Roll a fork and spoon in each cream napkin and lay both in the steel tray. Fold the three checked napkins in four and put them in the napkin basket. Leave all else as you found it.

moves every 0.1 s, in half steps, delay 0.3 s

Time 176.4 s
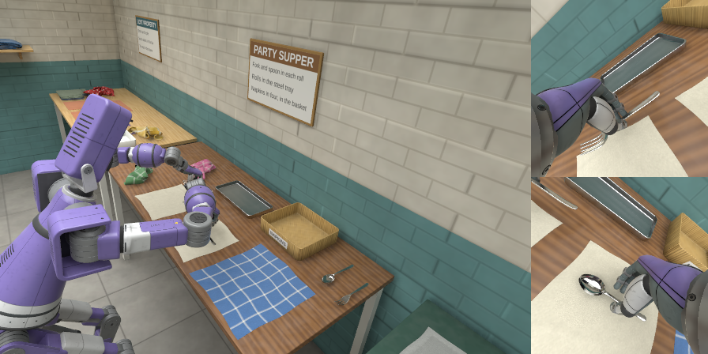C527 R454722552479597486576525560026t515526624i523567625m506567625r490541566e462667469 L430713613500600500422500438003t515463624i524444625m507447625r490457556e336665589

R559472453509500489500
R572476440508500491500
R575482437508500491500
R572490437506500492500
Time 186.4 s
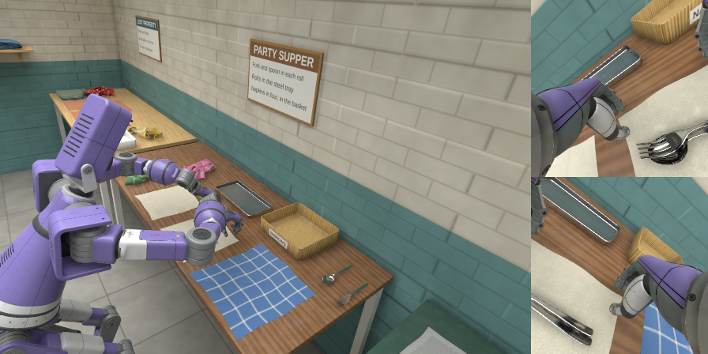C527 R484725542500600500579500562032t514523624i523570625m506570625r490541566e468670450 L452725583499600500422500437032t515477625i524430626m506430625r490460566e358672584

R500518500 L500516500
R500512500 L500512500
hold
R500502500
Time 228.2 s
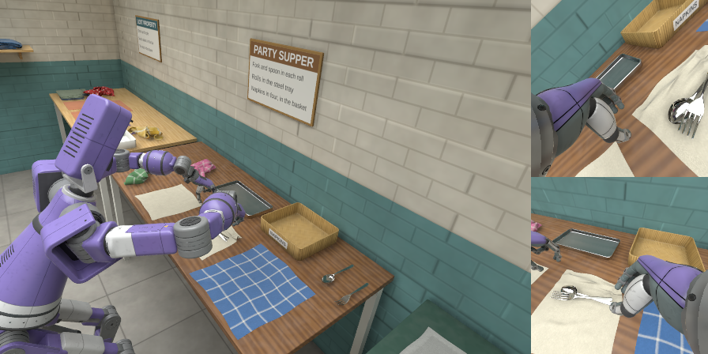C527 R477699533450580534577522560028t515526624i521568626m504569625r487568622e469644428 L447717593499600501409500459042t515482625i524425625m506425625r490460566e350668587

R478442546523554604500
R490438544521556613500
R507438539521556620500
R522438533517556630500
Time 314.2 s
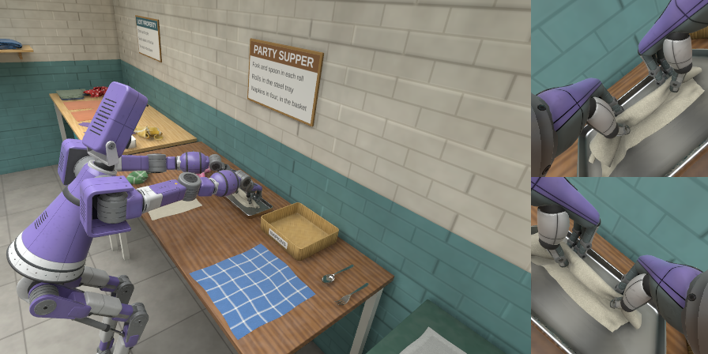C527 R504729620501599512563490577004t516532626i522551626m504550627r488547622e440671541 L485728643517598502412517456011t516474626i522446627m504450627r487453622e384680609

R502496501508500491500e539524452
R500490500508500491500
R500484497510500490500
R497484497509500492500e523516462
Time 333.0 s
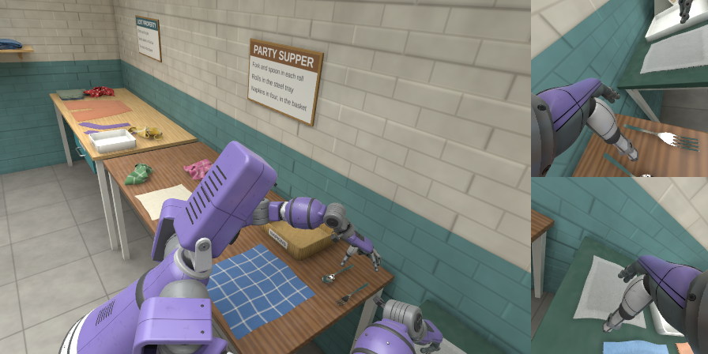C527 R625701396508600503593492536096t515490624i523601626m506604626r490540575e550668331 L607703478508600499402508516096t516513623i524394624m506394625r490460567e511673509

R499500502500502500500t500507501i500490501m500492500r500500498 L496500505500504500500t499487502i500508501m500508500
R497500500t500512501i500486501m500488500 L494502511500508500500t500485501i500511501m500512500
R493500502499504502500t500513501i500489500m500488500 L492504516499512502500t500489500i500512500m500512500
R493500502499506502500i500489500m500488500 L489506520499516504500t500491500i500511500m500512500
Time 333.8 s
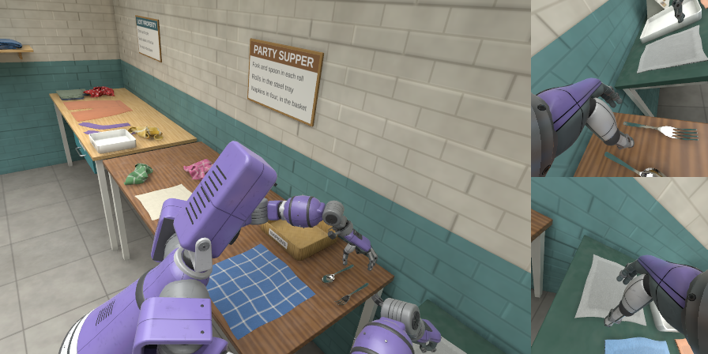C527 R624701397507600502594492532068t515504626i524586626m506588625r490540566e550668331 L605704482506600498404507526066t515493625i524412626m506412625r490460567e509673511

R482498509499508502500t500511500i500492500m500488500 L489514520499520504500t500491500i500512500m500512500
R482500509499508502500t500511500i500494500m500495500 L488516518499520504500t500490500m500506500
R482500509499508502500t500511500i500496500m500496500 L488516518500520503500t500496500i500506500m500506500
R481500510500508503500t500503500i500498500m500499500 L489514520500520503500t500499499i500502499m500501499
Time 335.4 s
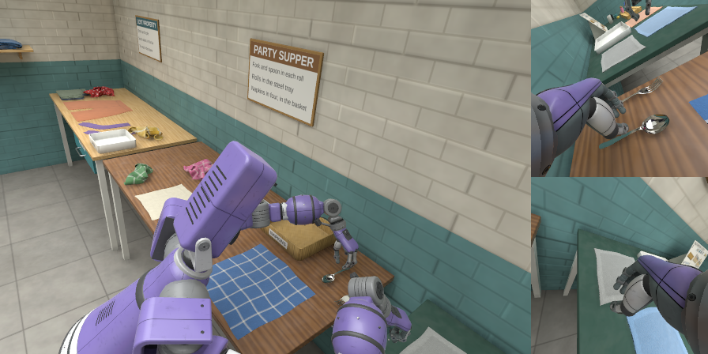C527 R607701406502600501600498503024t515528625i524566626m506566625r490540566e552668337 L596718495497600495431501572020t515471624i524436626m506436625r490460566e512677508

R479502514500512503500 L496518505
R485502509500508500500 L497512503499504502500
R493500505500504500500 L500506500
L500502500500502500500
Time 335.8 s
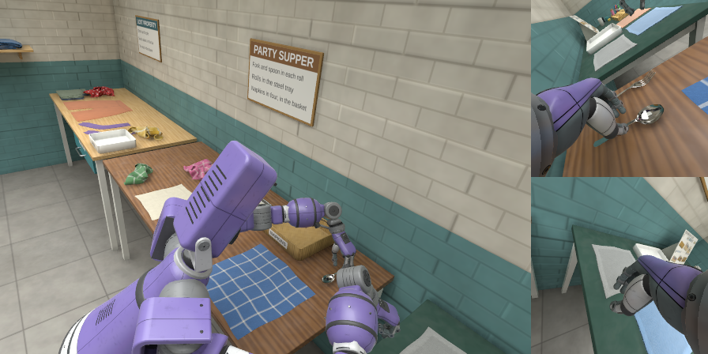C527 R601701409500600500599500490024t515528625i524566625m506566625r490540566e553668341 L595723497495600496437500577020t515471624i524436626m506436625r490460566e513677506

L500500500
hold
hold
L502504501
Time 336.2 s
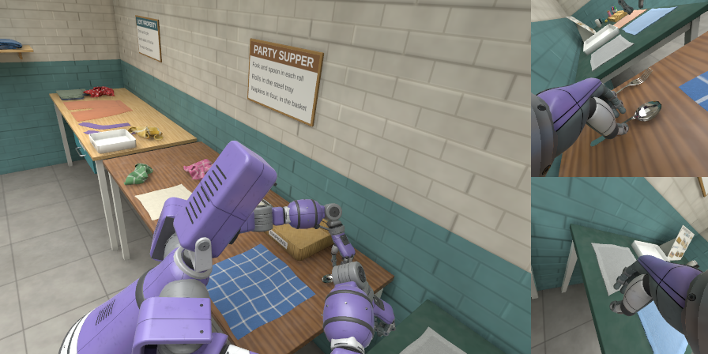C527 R600701410500600500599500487024t515528625i524566625m506566625r490540566e553668342 L595724497494600495438500578020t515471624i524436626m506436625r490460566e514677505

L502508501
L500512500
L500516500
L500518500
L501516498
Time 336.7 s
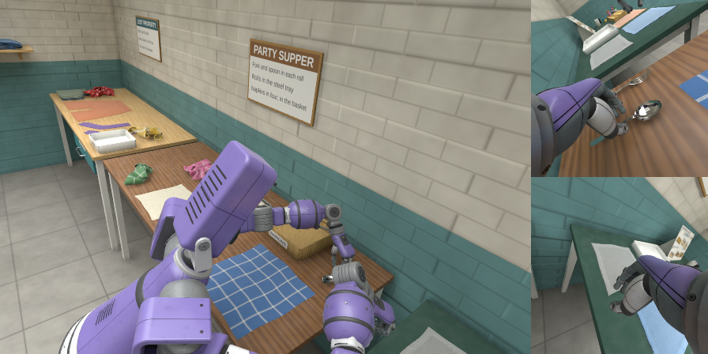C527 R600701410500600500599500487024t515528625i524566625m506566625r490540566e553668342 L595725497494600495438500578020t515471624i524436626m506436625r490460566e514678504

L501512498
L500508500
hold
L500502500
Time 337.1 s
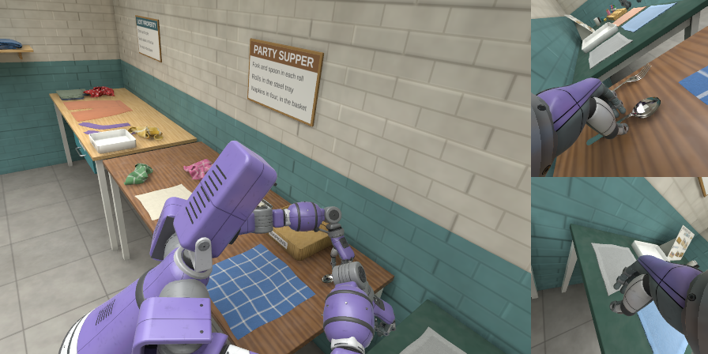C527 R600701410500600500599500487024t515528625i524566625m506566625r490540566e553668342 L595729497494600495438500578020t515471624i524436626m506436625r490460566e515679504

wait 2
Lt500495500i500506500m500505500
hold
Li500507499m500506499
Lt500496500i500507499m500506499
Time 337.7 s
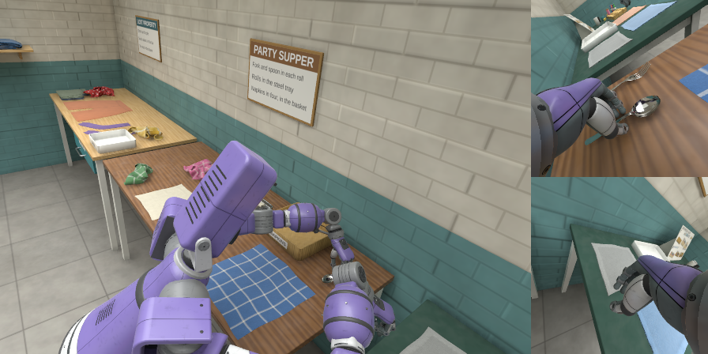C527 R600701410500600500599500487024t515528625i524566625m506566625r490540566e553668342 L595730497494600495438500578019t515471624i524436626m506436625r490460566e515679503

Li500506500m500505500
Lt500496500i500505500m500504500
Lt500501500i499500500m500504500
Lt500497499i499502499m500501499
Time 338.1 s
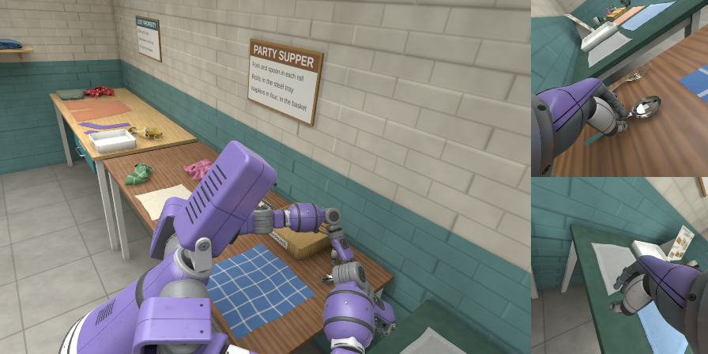C527 R600701410500600500599500487024t515528625i524566625m506566625r490540566e553668342 L595730497494600495438500578005t515465624i524445625m506444625r490460566e515679503

Lt501492498i499504499m500501499r500500499
Lt501488496i499506498m500502498r500500497
Lm500503499
Lt501490497i499506498m500505498r500500497
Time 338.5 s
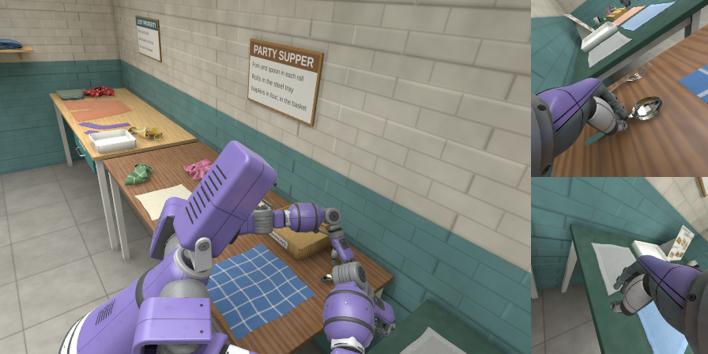C527 R600701410500600500599500487024t515528625i524566625m506566625r490540566e553668342 L595730497494600495438500578004t515465625i523447626m506446625r490460566e515679503

Lr500500497
hold
Li498506497m499504498r500499497
hold
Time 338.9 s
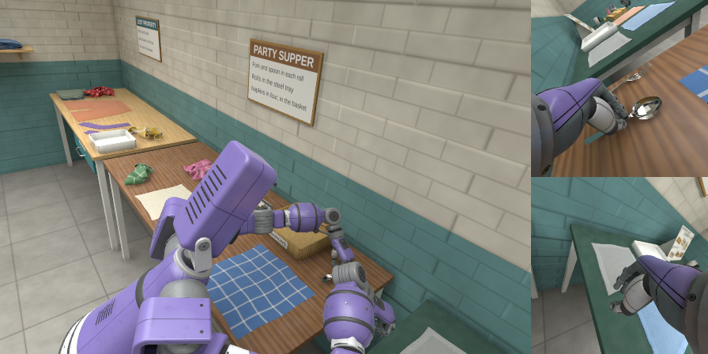C527 R600701410500600500599500487024t515528625i524566625m506566625r490540566e553668342 L595729497494600496438500578001t515463624i524447626m507446625r490460562e515679503

Lr500499497
hold
hold
Li499506498r500499498
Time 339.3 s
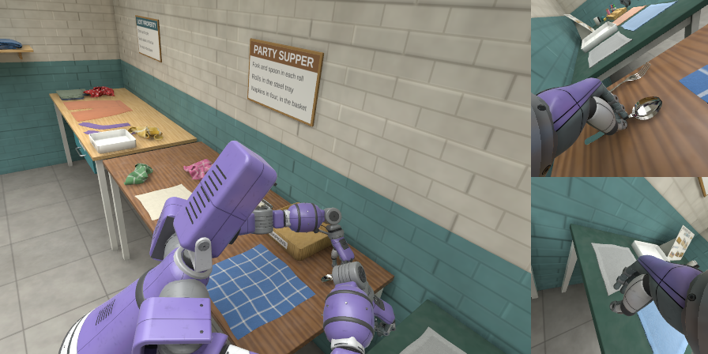C527 R600701410500600500599500487024t515528625i524566625m506566625r490540566e553668342 L595729497494600496438500578001t515464624i523448625m506446625r490458558e515679503

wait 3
L500502500
L500504500
hold
hold
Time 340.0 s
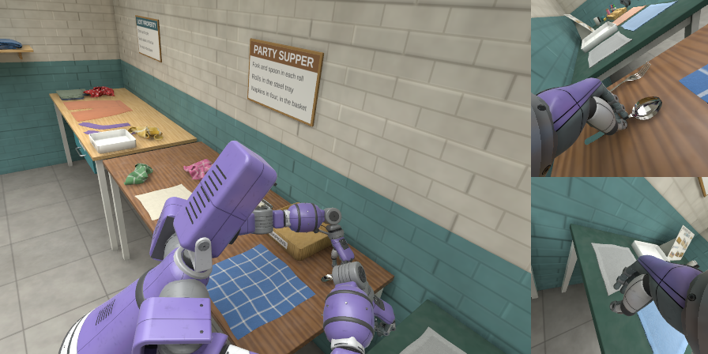C527 R600701410500600500599500487024t515528625i524566625m506566625r490540566e553668342 L595729497494600496438500578001t515464624i524448625m506446625r490457555e515679503

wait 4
L500504500
L500506500
hold
L500506500
hold
hold
hold
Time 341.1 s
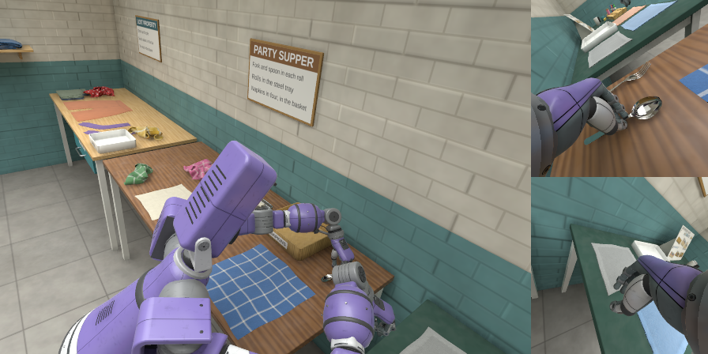C527 R600701410500600500599500487024t515528625i524566625m506566625r490540566e553668342 L595730497495600495438500578002t515464624i524448625m506446625r490457555e515680503

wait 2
L500494500
L500480500500498500500
L500460500500494500500
L497450497500488500500
L497444495500482500500e473482533
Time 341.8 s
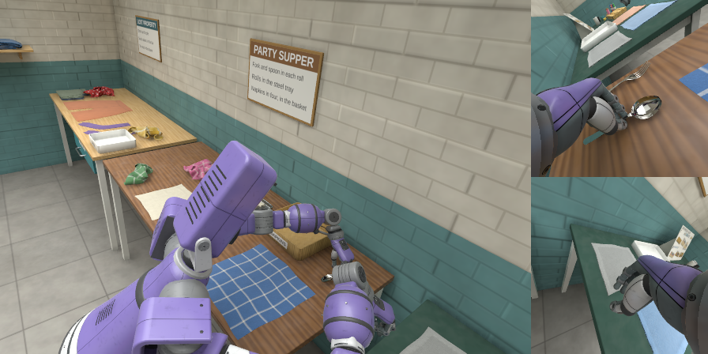C527 R600701410500600500599500487024t515528625i524566625m506566625r490540566e553668342 L595729497494600496438500578001t515464624i524448625m506446625r490457555e514679504

L494446492500480500500
L493454489500478500500
L493466489500476500500
L493476489500474500500
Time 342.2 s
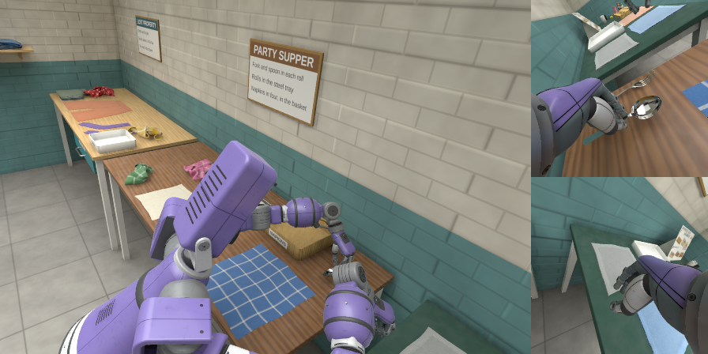C527 R600701410500600500599500487024t515528625i524566625m506566625r490540566e553668342 L595719496495600495430500572001t515464624i524448625m506446625r490457555e509676510

L493480489500474500500t502489497m500503499r500499500
L493480489498472499500
L492480488497472500500
L492482488499474502500
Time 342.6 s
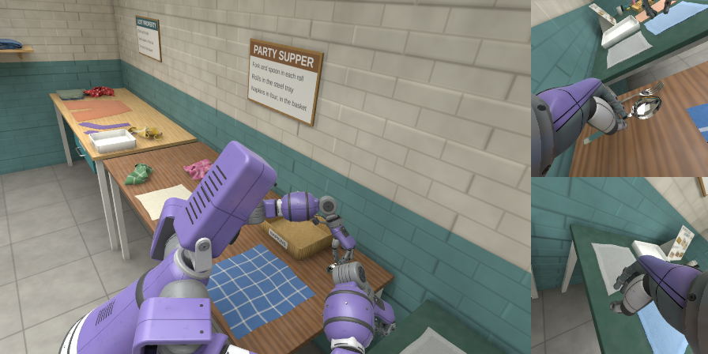C527 R600701410500600500599500487024t515528625i524566625m506566625r490540566e553668342 L593712494496600495419499558001t515464624i524448625m506446625r490457555e504675514

L493484486500474500500
L491486485500472500500t500496499i499505499m500503499
L490488487500472500500t500496498i499503499
L491488485500474500500t500497499i499503499m500502499
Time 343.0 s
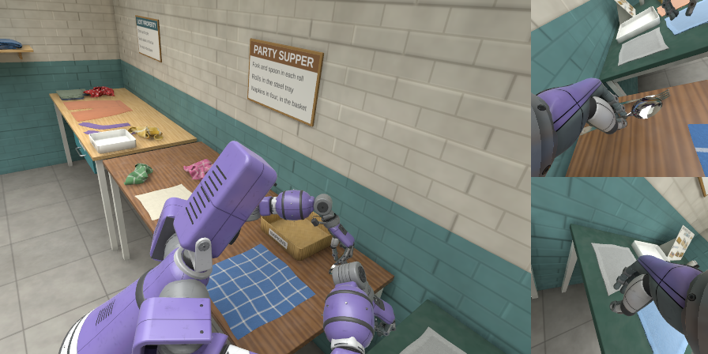C527 R600701410500600500599500487024t515528625i524566625m506566625r490540566e553668342 L592708491497600494409500541000t516457623i523451624m506448624r490456555e500674517

L491488485500474500500t501495498
L491490485500474500500e492490506
L490492484500472500500i499504498m500502499
L491494482500472500500
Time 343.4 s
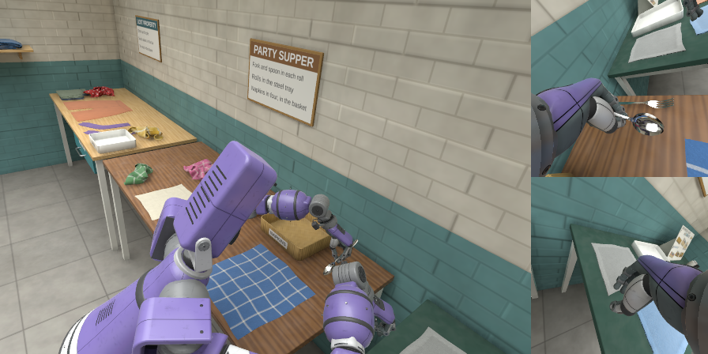C527 R600701410500600500599500487024t515528625i524566625m506566625r490540566e553668342 L590706488498600493402500522000t515458623i523451625m506449624r490456555e497673519

L491496482499472502500
L490496484499476502500i499504499
L491496485500480500500
L493498489500484500500
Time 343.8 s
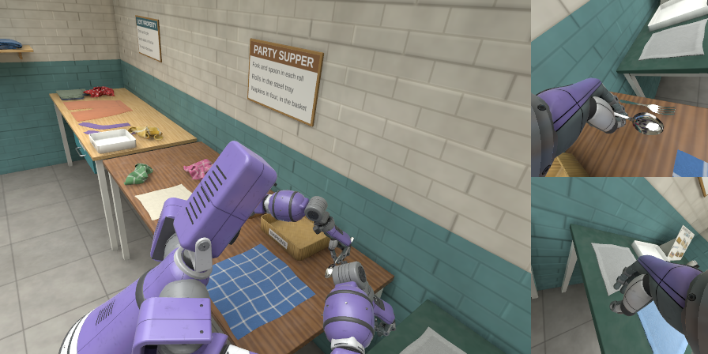C527 R600701410500600500599500487024t515528625i524566625m506566625r490540566e553668342 L588704485500600493400500502000t515458623i524450625m507449624r490456555e497672520

L496500492500488500500
L498500496
hold
hold
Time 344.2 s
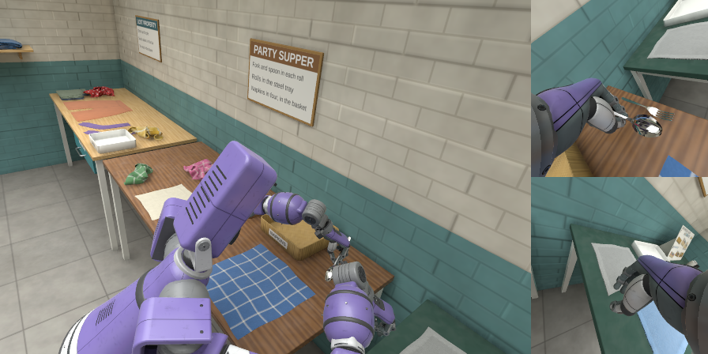C527 R600701410500600500599500487024t515528625i524566625m506566625r490540566e553668342 L586704482501600493401500488000t515458623i524450625m507449624r490456555e498672519

R497500500500504500500 L493502496
R496502499500508500500 L487504494
R493502499500512500500 L479508491
R490502500500516500500 L475508490
